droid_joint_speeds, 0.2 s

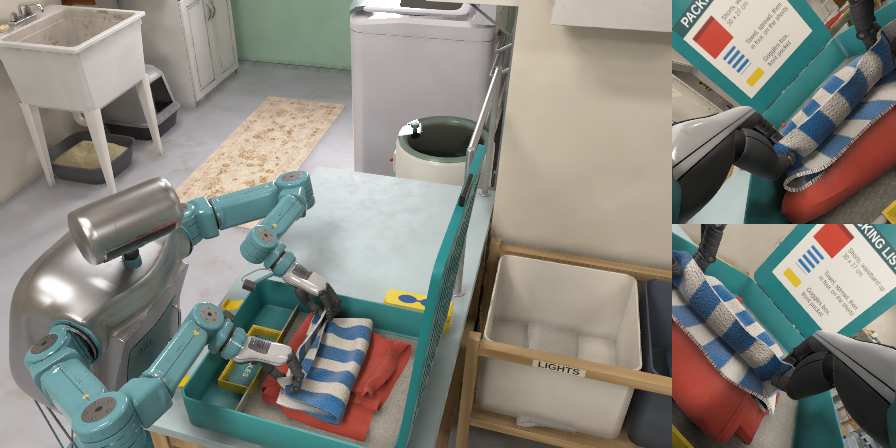R joints 131 36 -96 131 49 -85 91, 575 -85 869, 32 0 -95, 94 14 32, 0, tips 19 45 122, 20 61 126, 4 54 123. L joints 118 44 -82 135 45 -90 81, 575 128 868, 32 0 -95, -94 10 -32, 1, tips 17 -43 121, 18 -60 125, 4 -59 125. Torso joints 70. Base. Camera 989 -888 1893, -28 77 -57, 95 32 -4

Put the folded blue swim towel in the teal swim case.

[-0.02, 0.02, -0.01, 0.06, -0.03, -0.03, 0.03, 0.97, -0.021, -0.190, 0.070, 0.004, 0.136, 0.045, -0.001, 0.094, 0.020, -0.02, 0.00, -0.01, 0.05, -0.03, -0.03, 0.04, 0.95, -0.016, 0.170, 0.065, 0.002, -0.131, 0.046, -0.004, -0.086, 0.021, 0.000, 0.000, 0.000, 0.00]
